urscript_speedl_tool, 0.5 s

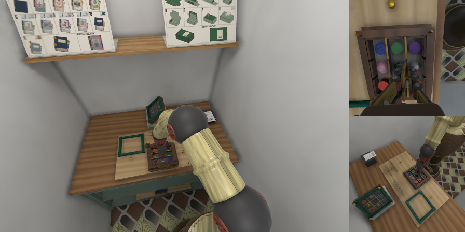R -81 915 453, 0 100 1, 19 1 -98, 3. Base. Camera 988, 0 74 67, 100 0 0

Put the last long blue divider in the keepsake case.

speedl(in_tool([0.001, -0.001, 0.010, -0.01, 0.00, 0.00]), a=5)
rq_move(220)
set_base([0.000, 0.000, 0.000])
